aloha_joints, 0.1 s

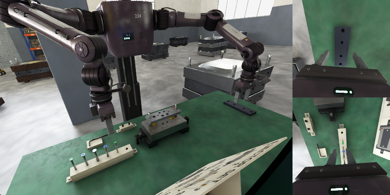R joints 104 48 -126 101 -63 5 51, 474 -262 161, 0 0 -100, 100 0 0, 30. L joints 85 56 -125 59 -54 16 -84, 496 515 66, 0 0 -100, -5 -100 0, 78. Torso joints 848. Base. Camera 901 -290 481, -82 36 -45, 44 90 -7
[1.488, 0.982, -2.175, 1.033, -0.945, 0.282, -1.465, 0.71, 1.822, 0.841, -2.197, 1.759, -1.107, 0.084, 0.885, 0.27, 0.848, 0.000, 0.000, 0.000]

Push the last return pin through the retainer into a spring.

[1.472, 0.973, -2.175, 1.020, -0.933, 0.287, -1.463, 0.71, 1.765, 0.924, -2.178, 1.679, -1.108, 0.067, 0.736, 0.27, 0.854, 0.000, 0.000, 0.001]
